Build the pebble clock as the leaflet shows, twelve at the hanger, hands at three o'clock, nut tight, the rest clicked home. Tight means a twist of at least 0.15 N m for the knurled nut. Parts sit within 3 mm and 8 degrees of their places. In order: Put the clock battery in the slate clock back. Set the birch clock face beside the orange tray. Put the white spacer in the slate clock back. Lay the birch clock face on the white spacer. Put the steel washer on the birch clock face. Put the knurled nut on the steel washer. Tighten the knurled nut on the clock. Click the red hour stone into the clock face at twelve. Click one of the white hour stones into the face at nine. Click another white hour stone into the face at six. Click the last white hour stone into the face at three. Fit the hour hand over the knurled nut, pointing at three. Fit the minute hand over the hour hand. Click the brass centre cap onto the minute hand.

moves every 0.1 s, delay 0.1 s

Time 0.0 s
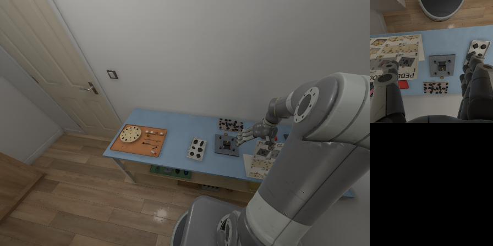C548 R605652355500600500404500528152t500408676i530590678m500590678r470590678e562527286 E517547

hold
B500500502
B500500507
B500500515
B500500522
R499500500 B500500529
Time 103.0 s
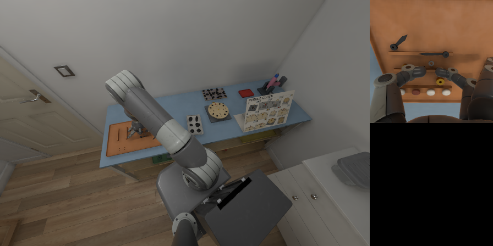C557 R418724380500600500402500480018t500477656i530623659m500518658r470622660e451572338 E466557

R500512500t500502500i500500501m500496500r500502498
R500509500t500498502i500502498m500505503r500503497
R500506500r500503497
R500503500i500502498r500503497
Ri500503497r500505495
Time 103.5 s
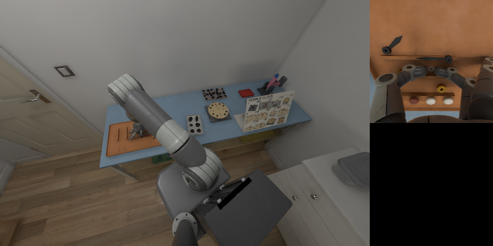C557 R418730380500600500402500480018t500478657i530621660m500519659r470619662e450576340 E466557

Ri500503497r500506495
Ri500505496r500507494
Rt500504500i500504496m500496500
Rm500495500r500503497
Rt500505500
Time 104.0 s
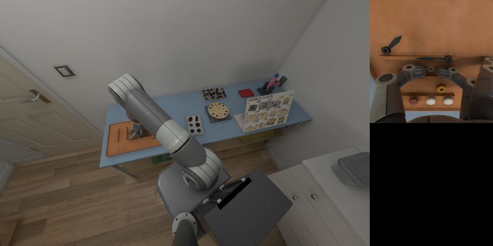C557 R418730380499600500402499480018t500478657i530621660m500520660r470625657e450576340 E466557

Ri500504496m500495500
Rt500503501m500496501
Rt500503501m500496501
Rt500499500i500504496m500499499r500499501
Rt500500498i500501499m500497497r500493506
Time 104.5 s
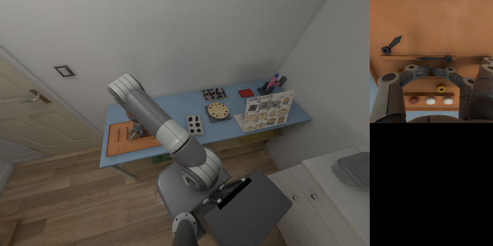C557 R418730380499600500402499480008t500483658i530620661m500514660r470625656e450576340 E466557

Ri500498501
Rt500503499i500497503m500495498r500493506
Ri500496503m500496499r500492506
R501500500
R501499500i500496503r500492506
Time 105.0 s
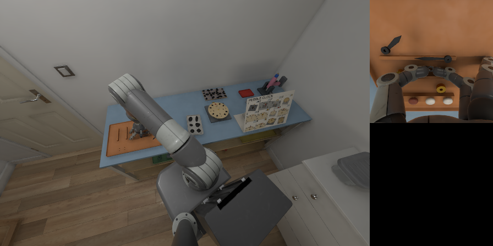C557 R417730380499600500402499480008t500482658i530618663m500513660r470619662e450576340 E466557

R501497500i500494504r500492506
R501495500
R501493500i500495504m500495498r500495503
R500490500i500494503r500498501
R500488500i500497502r500498501
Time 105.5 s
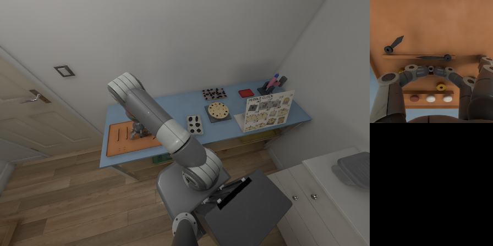C557 R418728380499600500402499480008t500482658i530612667m500514660r470610668e451574339 E466557

R500488500r500497502
R500491500i500498501
R500493500
R500496500
hold
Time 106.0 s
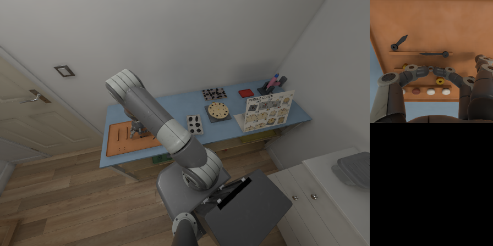C557 R418722380499600500402499480008t500482658i530606671m500514660r470606671e452570338 E466557

hold
R508494503
R518488506
R529483510500501500500
R536481513
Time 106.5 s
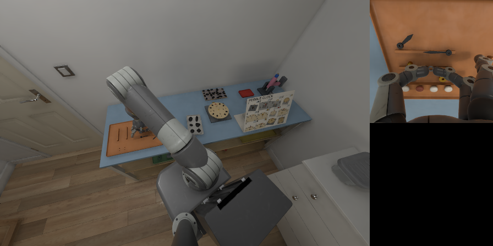C557 R421720381500600500402500480008t500482658i530605671m500514660r470606671e455567338 E466557

R541479515
R544478515e527479506
R546479516e527480505
R546482516499501500500
R547486517
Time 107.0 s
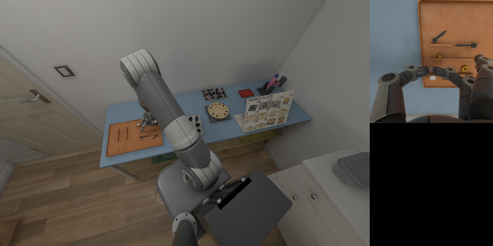C557 R442709388499600500402499480008t500482658i530605671m500514660r470606671e470555342 E466557

R549489517500501499500
R549492517500501499500
R549496517500501499500
R549499518500502500500
R549500518
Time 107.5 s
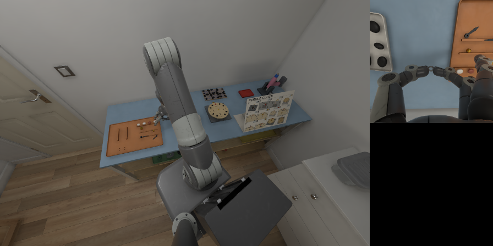C557 R472702399500600500402500482008t500482658i530605671m500514660r470606671e487550348 E466557

R550500518500501499500
R550500517500501499500e524503510
R549500517e525504510
R549500517500501500500e527505510
R550500518
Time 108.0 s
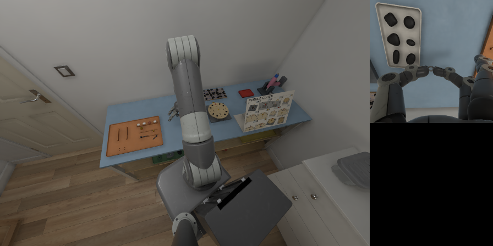C557 R497702408500600500401500484008t500482658i530605671m500514660r470606671e503551354 E466557

R550500518500501500500
R549500517500502500500
R549500517
R549500517
R549502517500501499500
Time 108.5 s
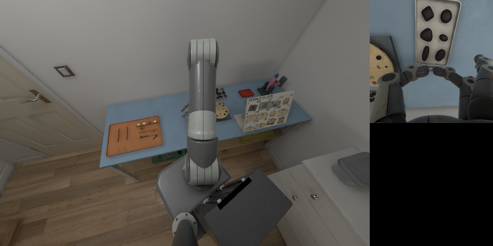C557 R524702418499600499401499486008t500482658i530605671m500514660r470606671e519555359 E466557

R549503518
R549504518501501500500e524516508
R549504517501501500500
R548505517
R546506516
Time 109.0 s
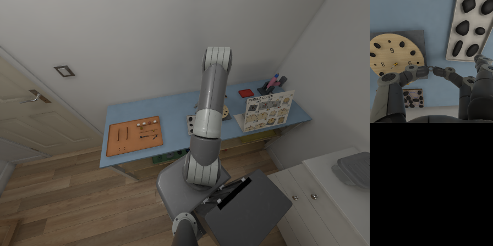C557 R552704428499600499401499488008t500482658i530605671m500514660r470606671e534563364 E466557

R543507515
R537507513500501500500
R530507510
R521508507
R513508504501500499500
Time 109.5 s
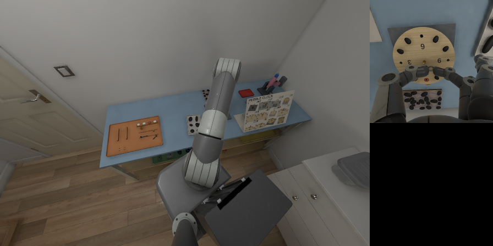C557 R575707436499600499401499489008t500482658i530605671m500514660r470606671e546576368 E466557

R505504502
R501501501
hold
hold
R499502500
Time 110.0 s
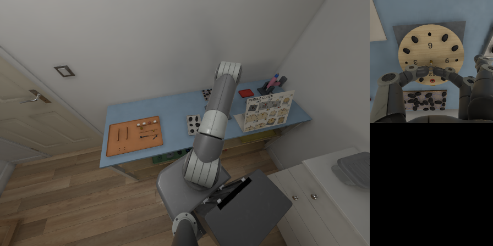C557 R580710438500600500401500488008t500482658i530605671m500514660r470606671e548579368 E466557

R499504500
hold
R500501500
R500502499
R500505499
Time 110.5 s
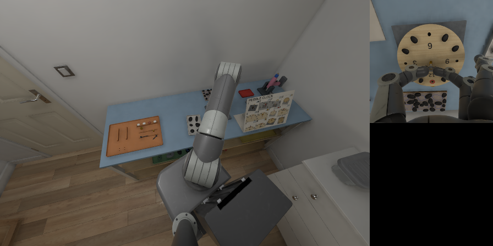C557 R580711438500600500401500488008t500482658i530605671m500514660r470606671e548580369 E466557

R500508500
R500509501
R500509500
R500509500
R500509500
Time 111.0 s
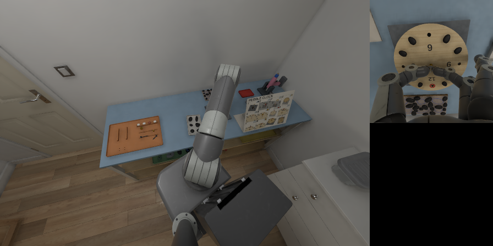C557 R580716438500600499401500488008t500482658i530605671m500514660r470606671e549582370 E466557

R500508500
R500507500
R500505500
hold
hold
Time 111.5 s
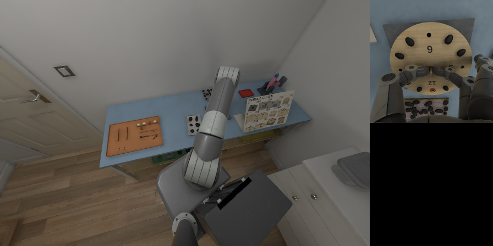C557 R580720438500600499401500489008t500482658i530605671m500514660r470606671e549586370 E466557

Rt500502499m500496498
Rt500501500m500499500
Rt500499500m500501500
Rt500498500m500502500
Rt500496500m500504500
Rt500495500m500505500
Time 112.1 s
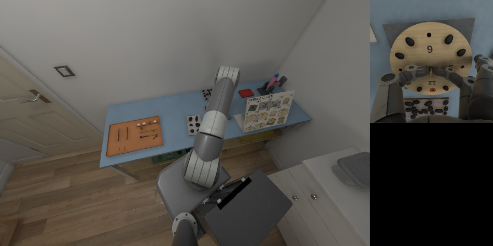C557 R580720438500600500401500488010t500481658i530605671m500515660r470606671e549585370 E466557

Rt500490501i500509494m500511500r500509494
Rt500491500i500514490r500514490
Rt500492501i500514490r500514490
Ri500510492r500510492
Rt500498500i500506495r500506495
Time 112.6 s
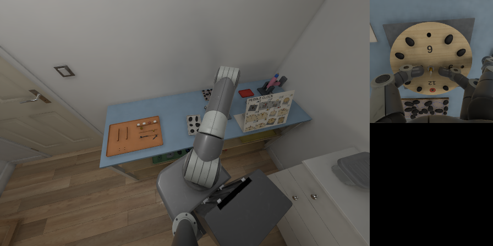C557 R580719438500600500401500488030t500472658i530618663m500525660r470618663e549585370 E466557

Ri500504497
Rr500503497
Rt500501500i500501499
R499498499
R498489499r500504497
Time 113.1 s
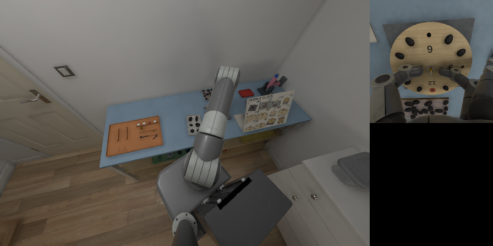C557 R580719438500600500401500488033t500470658i530624657m500526660r470622659e549585370 E466557

R495478499500501500500t500501500
R483471496500504500500r500502498
R469470492500508500500e474467494
R459473490500513500500
R454477488499516500500
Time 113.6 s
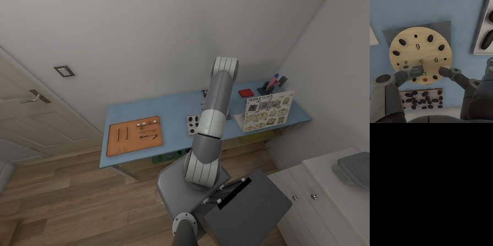C557 R573708436500600500400500495031t500471658i530625657m500526660r470625657e543574368 E466557

R453480487499517500500
R453483488499518500500
R456486489499518500500
R457489489499518501500
R459492489499518501500
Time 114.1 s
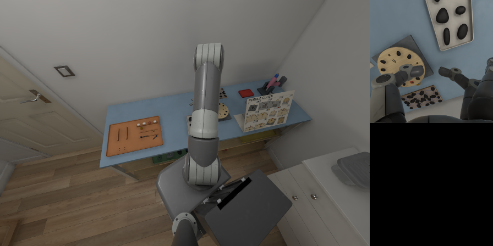C557 R545697429500600500405500532031t500471658i530625657m500526660r470624657e524559362 E466557

R460494490499518500500
R461496490499518500500
R462498491500518500500
R464499490500518500500
R464499490500518500500e470498492
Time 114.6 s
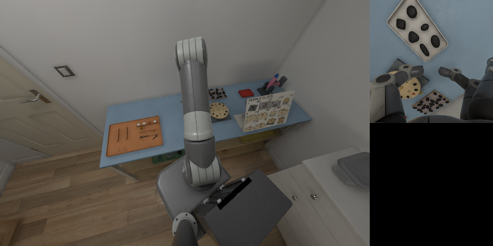C557 R523694423500600500423500564031t500471658i530625657m500526660r470624657e508553358 E466557

R464500491500517500500e470499492
R464500491499517500500
R466500492499518500500
R466500491500518500500
R466500491500518500500
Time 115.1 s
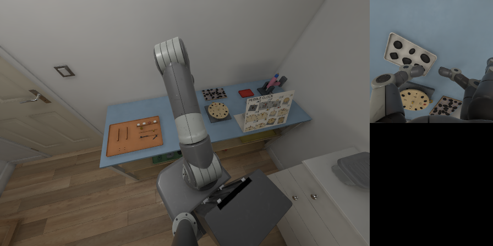C557 R503694418500600500450500587031t500471658i530625657m500526660r470624657e492552353 E466557

R465500491500518500500
R466500491500518500500
R466500491500518500500
R465500491500518500500
R466500491500518500500
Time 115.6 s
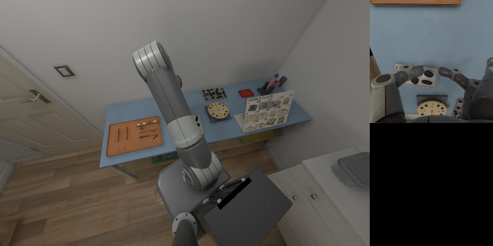C557 R484694413500600500484500599031t500471658i530625657m500526660r470624657e478553346 E466557

R465500491500518501500
R465500491500518500500e474506485
R465500491500518500500e472508483
R463500491500518500500
R463502491500517500500
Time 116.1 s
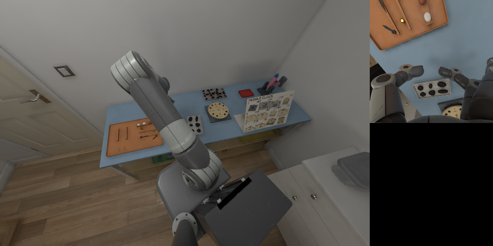C557 R464694408500600500520500598031t500471658i530625657m500526660r470624657e464556337 E466557

R463504490500517500500
R462506490500518500500
R461508490500518501500
R461513490500518500500
R460516490500518500500
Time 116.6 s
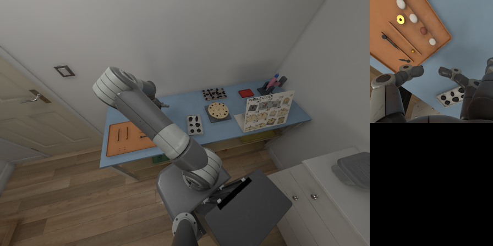C557 R443697402500600500553500585031t500471658i530625657m500526660r470624657e451562329 E466557

R457520489500518501500
R457522489500518501500
R458523489501516500500
R459523490501514500500
R465521491500511501500e484528490
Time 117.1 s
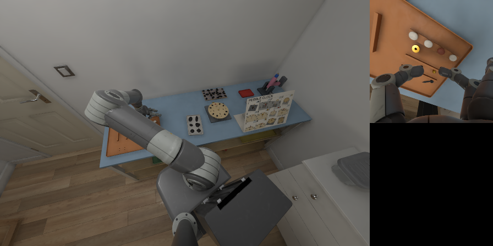C557 R419709396501600500578500562031t500471658i530625657m500526660r470624657e438577321 E466557

R473519493500508501500
R482516496501505501500
R489513497501503501500
R496508498
hold
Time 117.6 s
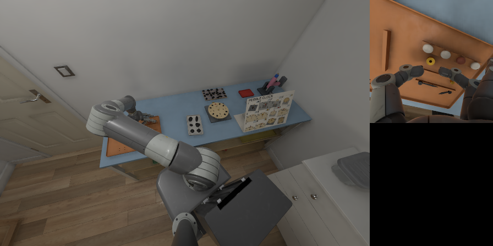C557 R408718393500600500585500552031t500471658i530625657m500526660r470624657e432590317 E466557

R500500500
hold
R500501500
R500505501
R501510501
R501513501499500500500
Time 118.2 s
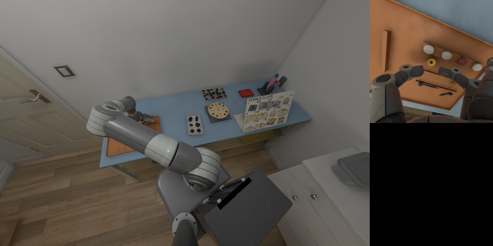C557 R407719393500600500585500552031t500471658i530625657m500526660r470624657e431591318 E466557

R500513500
R500512500
R500511500
R500508500
R500506500
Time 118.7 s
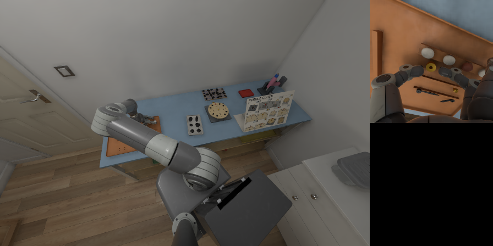C557 R407726393500600499585500552031t500471658i530625657m500526660r470624657e431596320 E466557

hold
hold
hold
Rt500505500m500495500
hold
Rm500495500
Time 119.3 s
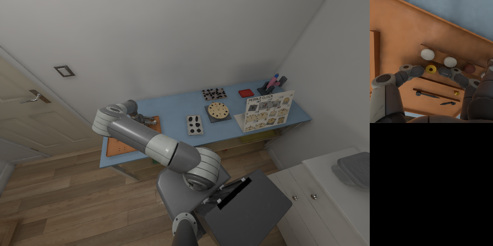C557 R407728393500600499585501552030t500472658i530625657m500525660r470624657e431597320 E466557

Rt500503500m500495500
Rt500503500m500495500
Rt500503500m500495500
Rt500504500m500499500
Rt500500499i500499501m500498499
